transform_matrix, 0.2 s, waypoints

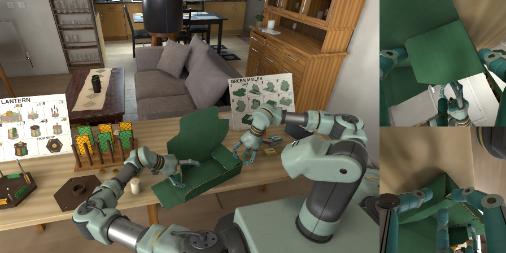R 537 -105 891, 8 23 -97, -68 73 12, 31, tips 0 -26 145, 19 11 144, -19 11 144. L 546 140 859, 14 -81 -57, 98 20 -3, 111, tips 0 64 147, 55 -32 147, -55 -32 147. Base. Camera -199 310 1605, 81 -19 -56, -22 -98 1
right matrix: -0.731 -0.678 0.079 0.537 -0.649 0.726 0.228 -0.105 -0.212 0.115 -0.970 0.891; gripper: 0.031; thumb: 0.000 -0.026 0.145; index: 0.019 0.011 0.144; middle: -0.019 0.011 0.144
left matrix: -0.136 0.980 0.143 0.546 0.558 0.195 -0.806 0.140 -0.819 -0.030 -0.574 0.859; gripper: 0.111; thumb: 0.000 0.064 0.147; index: 0.055 -0.032 0.147; middle: -0.055 -0.032 0.147
base: 0.000 0.000 0.000

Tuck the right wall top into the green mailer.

right matrix: -0.718 -0.693 0.068 0.536 -0.665 0.712 0.227 -0.105 -0.205 0.118 -0.972 0.889; gripper: 0.038; thumb: 0.000 -0.028 0.146; index: 0.024 0.014 0.146; middle: -0.024 0.014 0.146
left matrix: -0.114 0.983 0.146 0.544 0.560 0.185 -0.808 0.140 -0.821 -0.010 -0.571 0.848; gripper: 0.126; thumb: 0.000 0.056 0.147; index: 0.088 -0.032 0.137
